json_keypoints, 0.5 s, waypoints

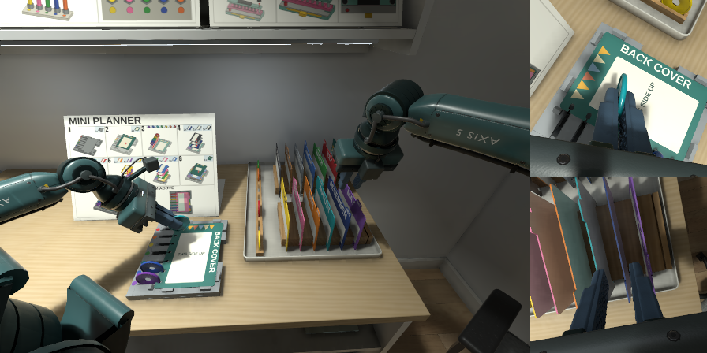R 556 65 187, 30 16 -94, 50 -87 1, 23. L 340 404 95, 45 -39 -80, -67 -75 -1, 4. Base. Head 28 35. Camera 107 41 491, 72 38 -57, 47 -88 0
{"right": {"points": [520.6, 45.1, 299.9, 545.5, 83.3, 186.9, 566.9, 46.4, 187.2]}, "left": {"points": [286.3, 450.1, 191.8, 332.3, 394.6, 95.1, 348.2, 412.5, 95.4]}, "base": [0.0, 0.0, 0.000], "head": [0.488, 0.612]}

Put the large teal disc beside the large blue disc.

{"right": {"points": [520.8, 45.1, 299.6, 545.8, 83.2, 186.6, 567.1, 46.3, 186.9]}, "left": {"points": [232.0, 480.2, 190.6, 259.4, 414.2, 93.6, 276.7, 424.3, 93.7]}, "head": [0.486, 0.613]}
